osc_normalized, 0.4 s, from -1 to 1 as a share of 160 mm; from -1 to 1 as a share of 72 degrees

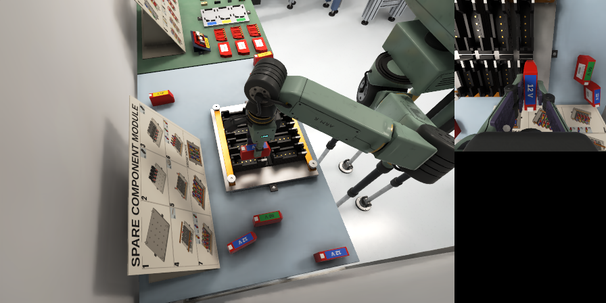R 671 127 1004, -1 1 -100, 1 100 1, 21. Base. Camera 805 451 1596, -8 -48 -87, -98 19 -2

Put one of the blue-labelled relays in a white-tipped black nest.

[0.064, -0.053, -0.111, 0.000, 0.000, 0.000, 0.78, 0.000, 0.000, 0.000]
